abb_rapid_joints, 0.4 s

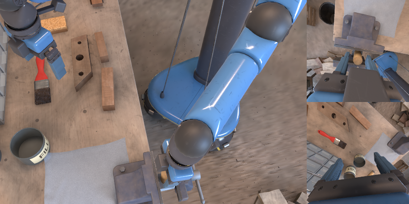R joints 0 49 65 0 -114 0, 683 -216 294, 0 0 -100, 0 100 0, 94. L joints -2 44 44 7 -80 -44, 707 169 132, 14 -13 -98, -71 -71 0, 50. Torso joints 818. Camera 902 242 880, -41 -25 -87, -55 84 2
T_ROB_R: MoveAbsJ [0.0,48.9,65.3,0.0,-114.2,0.0], vmax, fine, tool0;
T_ROB_R: g_MoveTo 94.0;
T_ROB_L: MoveAbsJ [-1.7,44.5,43.7,7.2,-80.2,-43.9], vmax, fine, tool0;
T_ROB_L: g_MoveTo 50.2;
Set_torso [817.8];

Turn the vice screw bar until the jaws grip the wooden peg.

T_ROB_R: MoveAbsJ [-0.1,48.8,65.6,-0.1,-114.4,0.0], vmax, fine, tool0;
T_ROB_L: MoveAbsJ [2.2,35.8,64.9,12.0,-87.5,-44.4], vmax, fine, tool0;
T_ROB_L: g_MoveTo 10.2;
